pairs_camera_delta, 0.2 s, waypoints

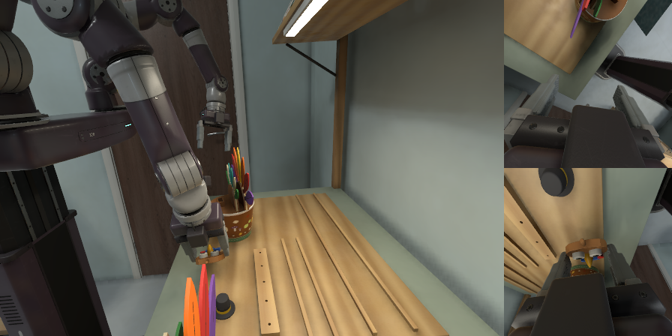R -95 185 534, 12 79 60, -99 17 -3, 63. L -136 -77 859, -4 100 -3, -86 -5 -51, 94. Base. Camera 413, -6 -95 -30

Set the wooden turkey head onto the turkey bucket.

R: position x=-3 y=-9 z=+1 rotation rx=-2.1 ry=-1.0 rz=-1.3 grip=-10 | L: position x=+1 y=+0 z=-1 rotation rx=+0.1 ry=+0.0 rz=+0.0 | base forward=+0 left=+0 turn_left=+0.0
